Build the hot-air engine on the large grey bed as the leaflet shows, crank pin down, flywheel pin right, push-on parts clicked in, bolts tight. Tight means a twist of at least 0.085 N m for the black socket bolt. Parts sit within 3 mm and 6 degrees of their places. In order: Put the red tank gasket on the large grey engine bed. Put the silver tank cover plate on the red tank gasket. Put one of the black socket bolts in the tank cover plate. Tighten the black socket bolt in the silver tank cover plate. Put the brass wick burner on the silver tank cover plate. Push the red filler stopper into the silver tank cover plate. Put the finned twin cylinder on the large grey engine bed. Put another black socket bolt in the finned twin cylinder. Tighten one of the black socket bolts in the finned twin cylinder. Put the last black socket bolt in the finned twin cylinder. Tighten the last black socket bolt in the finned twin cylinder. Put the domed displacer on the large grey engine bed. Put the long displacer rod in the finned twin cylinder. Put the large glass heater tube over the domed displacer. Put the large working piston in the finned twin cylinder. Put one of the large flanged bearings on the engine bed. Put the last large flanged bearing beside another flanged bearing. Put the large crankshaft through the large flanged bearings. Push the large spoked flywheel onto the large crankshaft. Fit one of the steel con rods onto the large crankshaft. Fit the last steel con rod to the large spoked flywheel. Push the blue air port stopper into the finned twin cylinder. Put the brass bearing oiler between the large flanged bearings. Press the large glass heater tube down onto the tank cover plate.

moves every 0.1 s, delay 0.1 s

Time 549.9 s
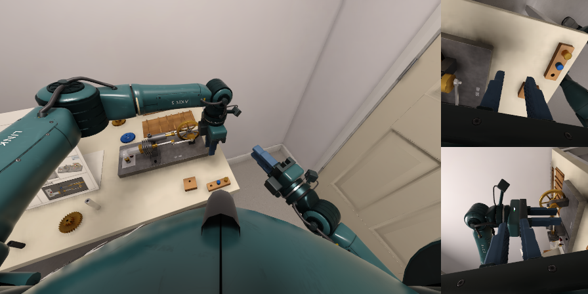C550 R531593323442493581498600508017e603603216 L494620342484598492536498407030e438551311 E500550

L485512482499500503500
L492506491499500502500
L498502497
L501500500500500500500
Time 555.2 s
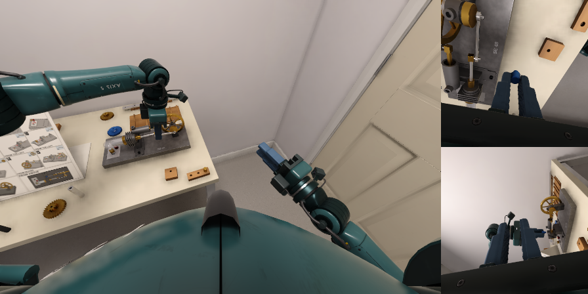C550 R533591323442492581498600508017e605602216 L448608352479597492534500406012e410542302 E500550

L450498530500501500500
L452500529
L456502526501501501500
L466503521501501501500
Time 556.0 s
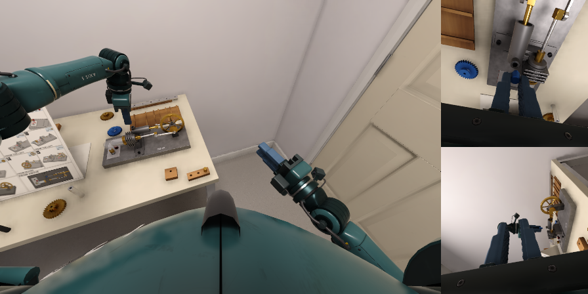C550 R533591323442492581498600508017e605602216 L416610370479597492533499406012e411544302 E500550

hold
hold
hold
L500503500
L500507500500500501500
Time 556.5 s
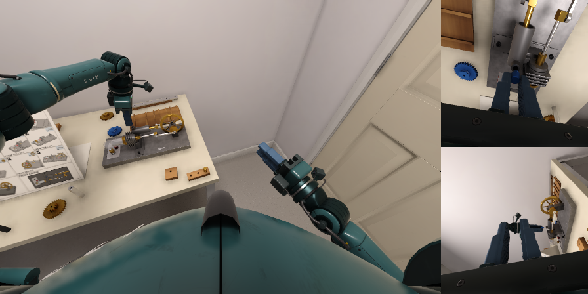C550 R533591323442492581498600508017e605602216 L416612371479597492533500406012e411545303 E500550

L500508500
L500506500
L499505500
L500506500
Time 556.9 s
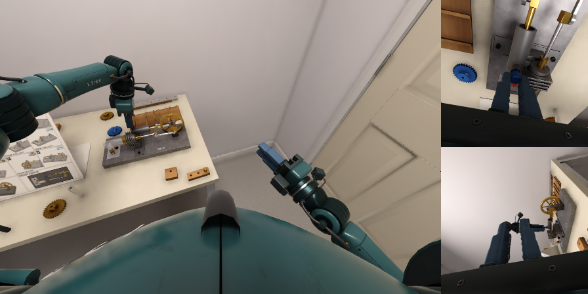C550 R533591323442492581498600508017e605602216 L416614371478597492533500406012e412546303 E500550

L500504500
hold
hold
hold
L500500500500500500512
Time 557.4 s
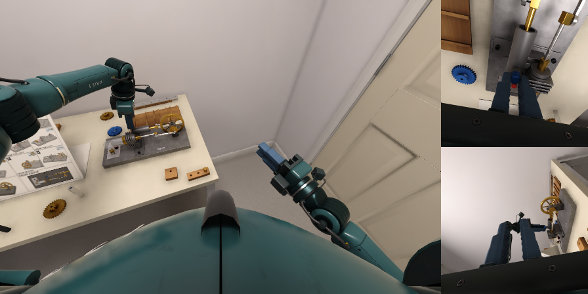C550 R533591323442492581498600508017e605602216 L416616371478597492533500406012e412547303 E500550

hold
hold
L500500500
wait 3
L500489500
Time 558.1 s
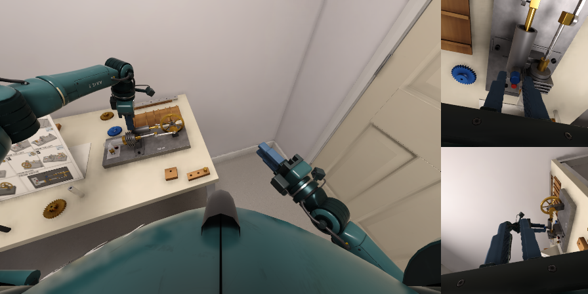C550 R533591323442492581498600508017e605602216 L416616371478597492533500406024e412547303 E500550

L501479499
L507479496501499499500
L516486492501497499500
L531497485502493498500
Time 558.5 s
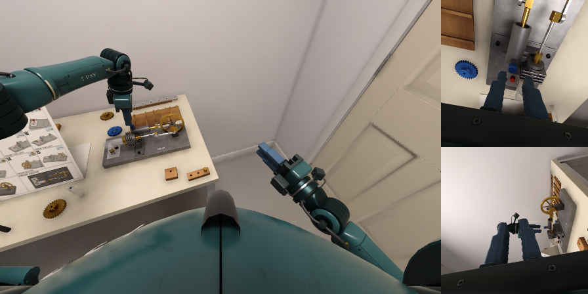C550 R533591323442492581498600508017e605602216 L418608369479597493534501406024e410544302 E500550

L543508479503491497506
L548513476503490496500e497502499
L550514475503489496500
L552514474503489496500
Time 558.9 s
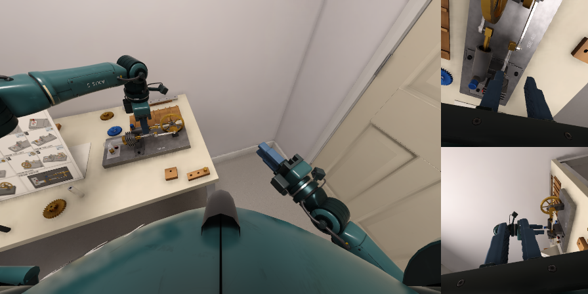C550 R533591323442492581498600508017e605602216 L438611360484599495547503412030e407543300 E500550

L551514474502489495500
L550514475502489495500
L551514475502489496500
L552514474502489496500
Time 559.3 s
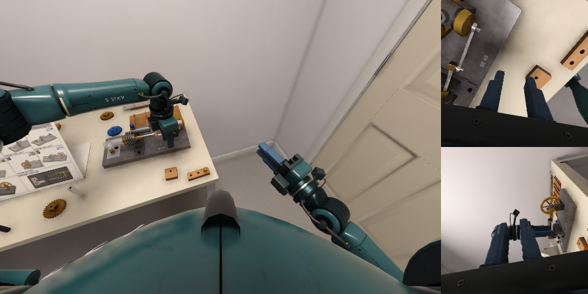C550 R533591323442492581498600508017e605602216 L461618349491600497561504421030e410547302 E500550

L551514475502489496500
L547513476502489495500
L542512479502490496500
L533509484501493497500
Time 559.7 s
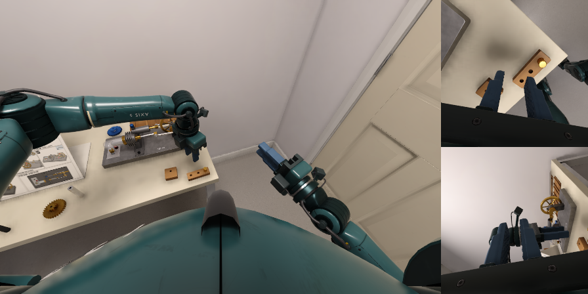C550 R533591323442492581498600508017e605602216 L482624338497600500574502432030e417552305 E500550

L521506489500495498500
L511502495
hold
L500500500
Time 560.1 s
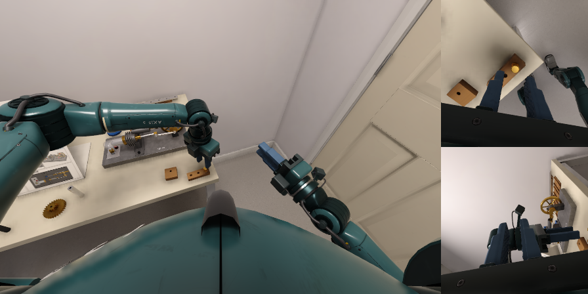C550 R533591323442492581498600508017e605602216 L491626334499600500578501437030e423555306 E500550

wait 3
L499501500
L499501501
hold
hold
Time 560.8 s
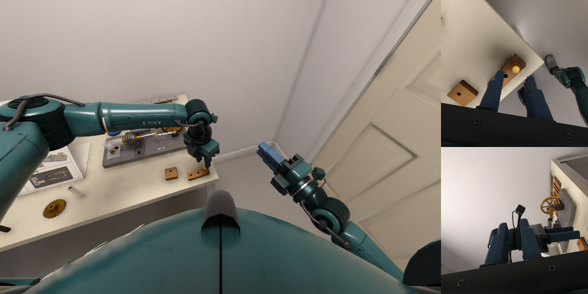C550 R533591323442492581498600508017e605602216 L490626335499600500578501437030e423555306 E500550

hold
L501509500501500500500
L501518500
L501520500
L501516501
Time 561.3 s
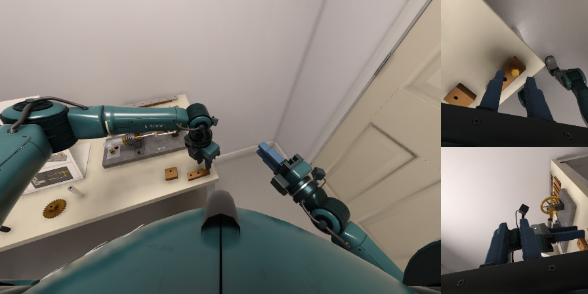C550 R533591323442492581498600508017e605602216 L490630335499600501578501437030e423557306 E500550

L500515500
L500513500
L500507500
hold
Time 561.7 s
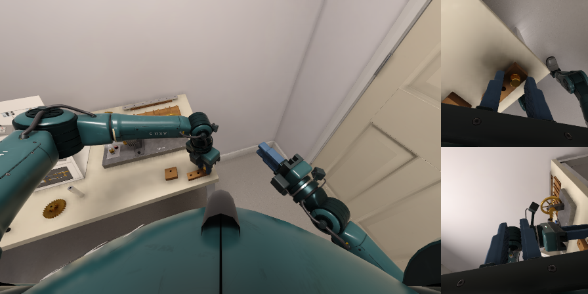C550 R533591323442492581498600508017e605602216 L491637335499600501578501437030e425560306 E500550

L500500500
hold
L500500500500500500470
hold
hold
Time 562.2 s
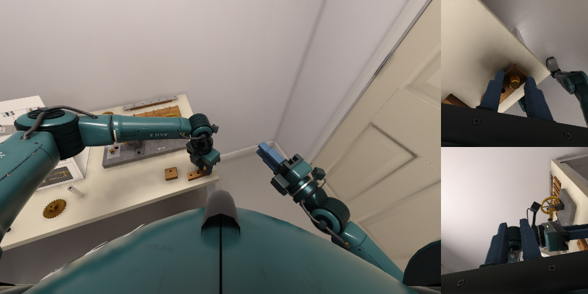C550 R533591323442492581498600508017e605602216 L491638335499600501578501437026e425561305 E500550

hold
hold
hold
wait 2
L500492500
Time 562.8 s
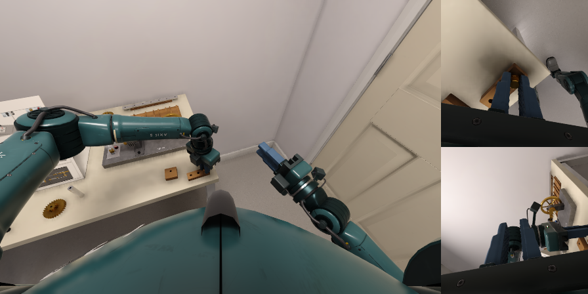C550 R533591323442492581498600508017e605602216 L491637335499600501578501437013e425561306 E500550

L499483501500499500500
L495481507500496500500
L489483514500491500500
L480483524499484500500
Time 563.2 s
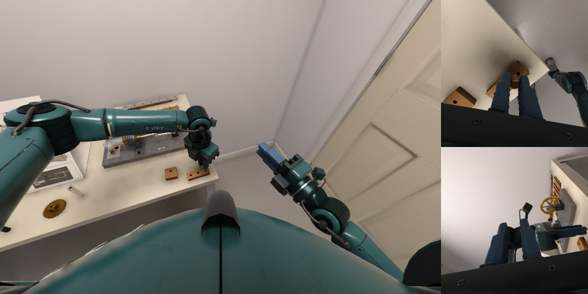C550 R533591323442492581498600508017e605602216 L489631337499600501580501441013e423558306 E500550

L473482534499478500500
L469480539500475500500e493487500
L467479542501473500500e494486500
L466479543500472500500
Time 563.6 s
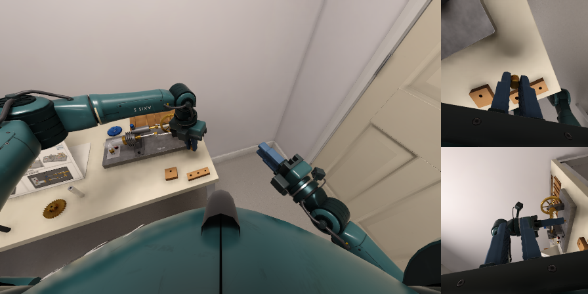C550 R533591323442492581498600508017e605602216 L477623352500600500596500471013e420554305 E500550

L466479542500473500500
L468479541501474500500
L470480538500475500500
L475485531500480500500
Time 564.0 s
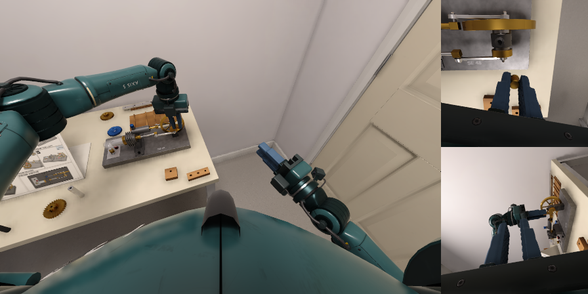C550 R533591323442492581498600508017e605602216 L462613370500600500599500513013e421549307 E500550

L482491523500485501500
L490501513501492501500
L496508505501497501500
L499508501
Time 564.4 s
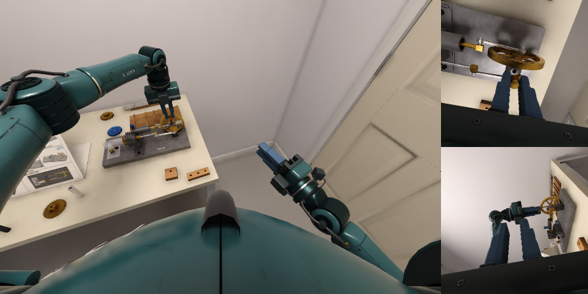C550 R533591323442492581498600508017e605602216 L455611379500600500595500532013e427547309 E500550

hold
hold
hold
L500504499
L500507499501500500500
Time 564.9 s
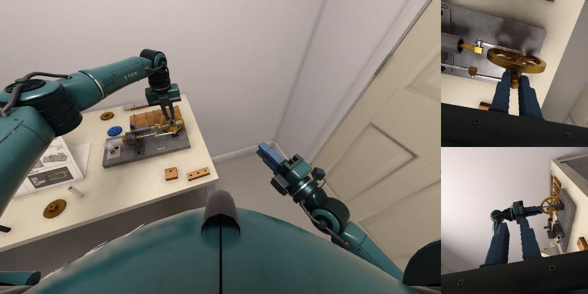C550 R533591323442492581498600508017e605602216 L455612379500600500595500532013e428548309 E500550

L500508499
L500506500
hold
L500503500
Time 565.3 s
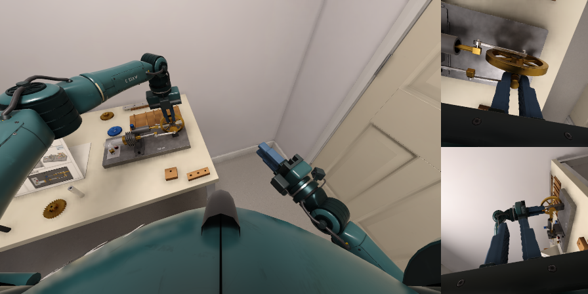C550 R533591324442492581498600508017e605602216 L455615378500600501595500532013e427550309 E500550

hold
hold
L500503500
L500506500
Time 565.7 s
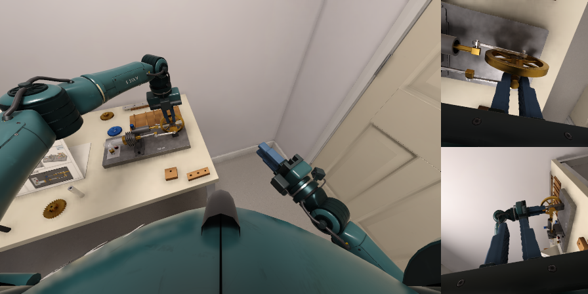C550 R533591323442492581498600508017e605602216 L455616378500600501595500532013e427550309 E500550

L500508500
L500511500
hold
hold
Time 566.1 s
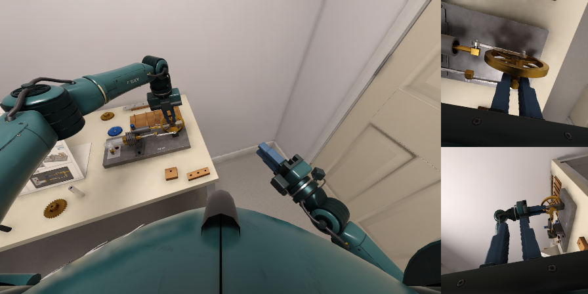C550 R533591324442492581498600508017e605602217 L455616379500600502595500532013e428551309 E500550

L500513500
L500515500
hold
hold
L500509500
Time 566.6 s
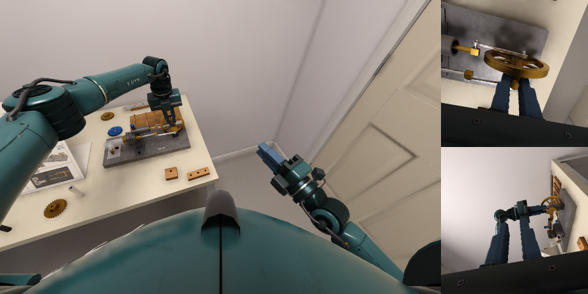C550 R533591324442492581498600508017e605602217 L455617379500600502595500532013e428551310 E500550

L500504500
L500500500
L500496500
hold
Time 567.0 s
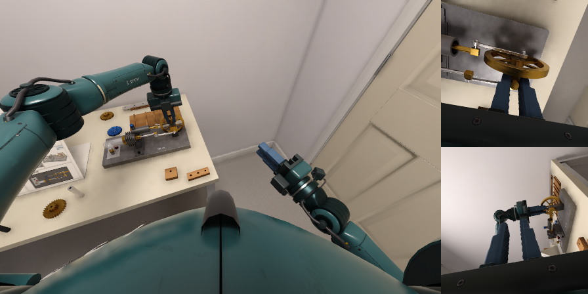C550 R533591323442492581498600508017e605602216 L455616378500600501595500532013e428550309 E500550

L500495500
hold
hold
L500495500500500500512
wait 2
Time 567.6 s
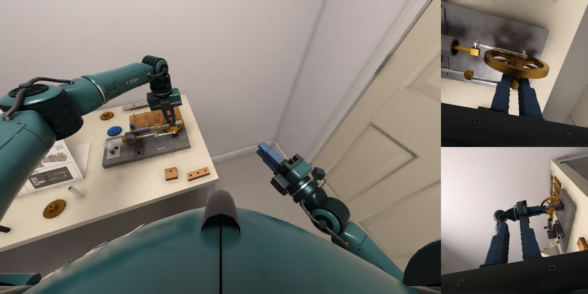C550 R533591323442492581498600508017e605602216 L455616378500600501595500532013e427550308 E500550

hold
hold
hold
L500501499
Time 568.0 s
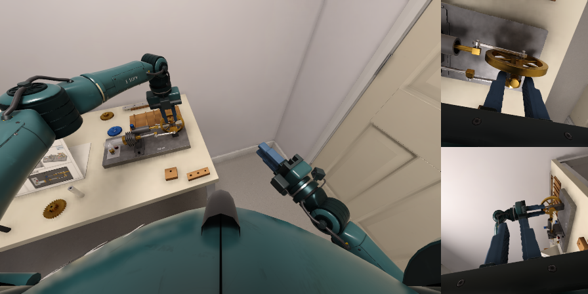C550 R533591323442492581498600508017e605602216 L455615378500600501595500532025e427550309 E500550

hold
hold
L500489500
L500477500
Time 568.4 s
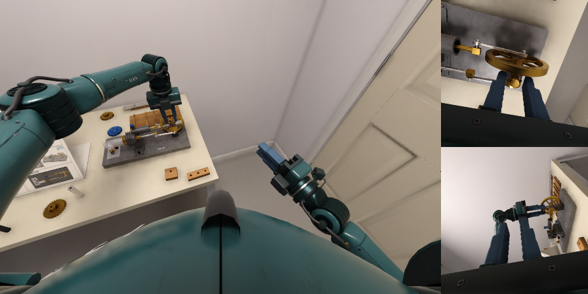C550 R533591323442492581498600508017e605602216 L455615378500600501595500532025e427550309 E500550

L500470500
L500468500
L500461501
L500458500
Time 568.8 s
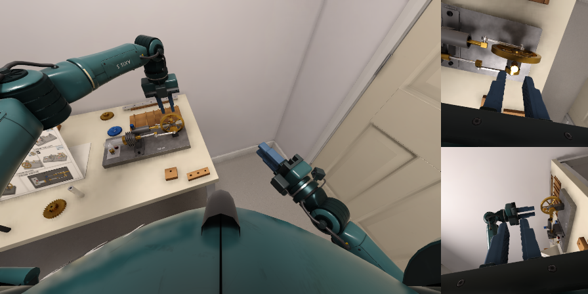C550 R533591323442492581498600508017e605602216 L455601378500600501595500532025e425544309 E500550

L500464500
L500475500
L500487500
L500496500
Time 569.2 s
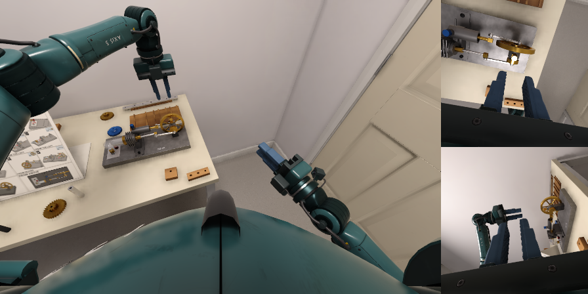C550 R533591323442492581498600508017e605602216 L455587378500600501595500532025e425537309 E500550

hold
hold
L493503497500505499521
L486506494501511498500
L478509491502518497500
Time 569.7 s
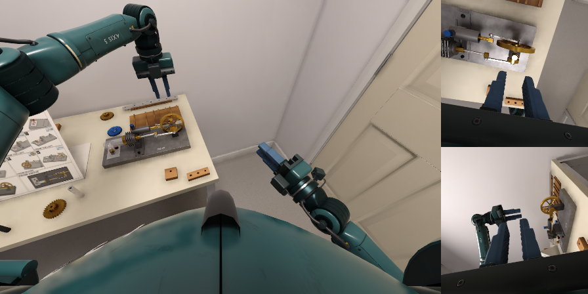C550 R533591323442492581498600508017e605602216 L454587378500600501596500529026e424536308 E500550

L471512488502524496500
L465514485503528495500
L460516483504532494500
L459516483505533495500
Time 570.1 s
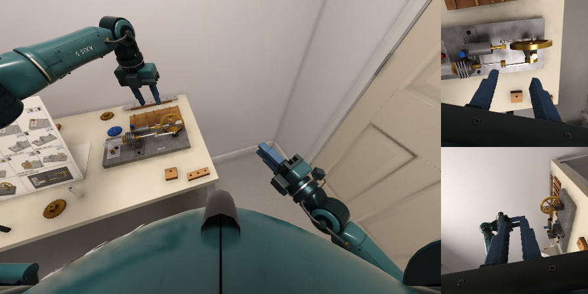C550 R533591323442492581498600508017e605602216 L441592373507600504600494494046e408540301 E500550

L459516482506534495500
L459516482507534495500
L459516482508534496500
L459516483508533496500
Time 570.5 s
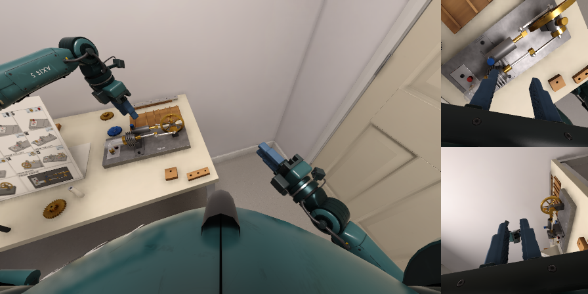C550 R533591323442492581498600508017e605602216 L423599365517598507583489445046e393545289 E500550

L461515484508531496500
L466514486508528497500
L473511489508523498500
L482511492505516498500
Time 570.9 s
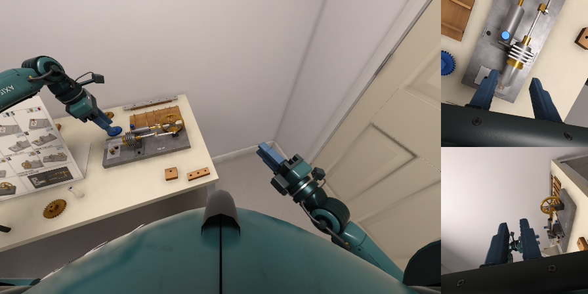C550 R533591323442492581498600508017e605602216 L406606358526596509548495412046e385548278 E500550

L490512495503510499500
L497513498502505500500
L501513500
L504513501
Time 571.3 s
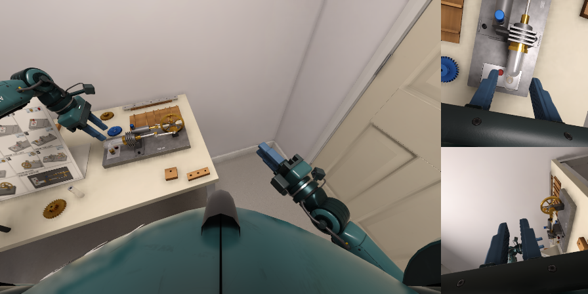C550 R533591323442492581498600508017e605602216 L401611355529595510532500405046e383550275 E500550

L504512502
L502508501
hold
hold
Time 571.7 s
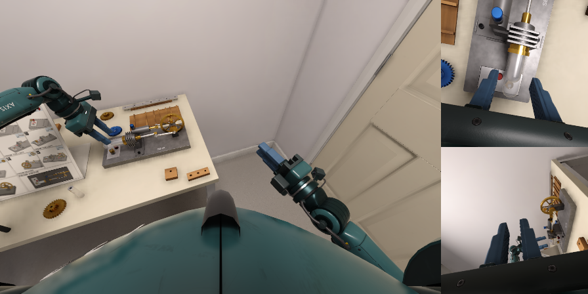C550 R533591323442492581498600508017e605602216 L402616355529595510532500405046e384552276 E500550

hold
hold
L502507501
L504514502
L505517502
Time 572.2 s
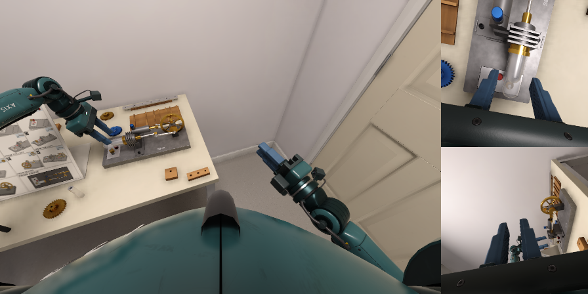C550 R533591323442492581498600508017e605602216 L402617356529595510532500405046e384552276 E500550

L504516502501500501500
L503513501
L503510501
L502506500
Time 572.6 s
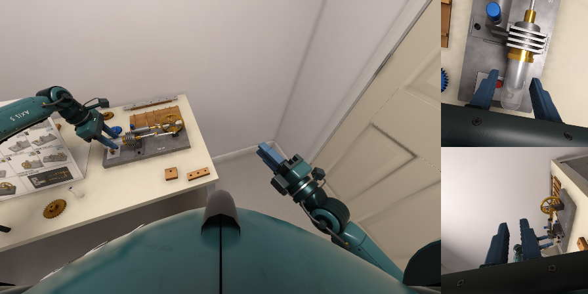C550 R533591323442492581498600508017e605602216 L404624356528595511532501405046e386555277 E500550

L501502500
hold
hold
L499500500500500500460
L500500500500500500460
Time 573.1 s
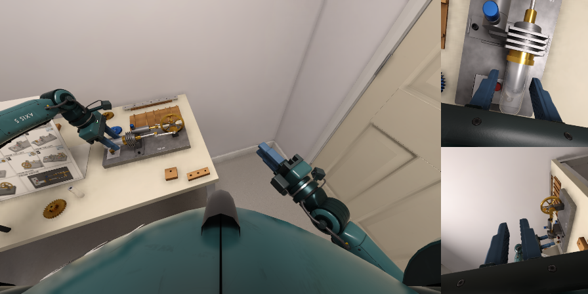C550 R533591323442492581498600508017e605602216 L405626357528595510532501405046e386556278 E500550

L500500500500500500460
L500500500500500500464
hold
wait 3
L498499500499500502500
